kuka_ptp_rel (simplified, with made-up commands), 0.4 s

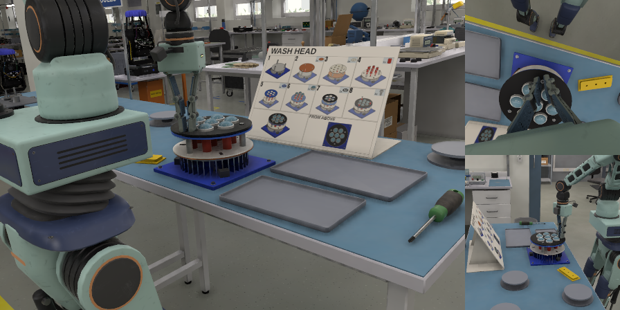R joints -82 44 -81 141 62 51 104, 320 67 134, 0 0 -100, -51 86 0, 9. Torso joints 440. Base. Camera -334 -738 371, 67 68 -30, 70 -71 -6

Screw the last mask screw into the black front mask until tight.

PTP_REL {A1 -1.08, A2 5.94, A3 -3.01, A4 0.11, A5 3.92, A6 5.41, A7 25.08}
GRIP(0.2)
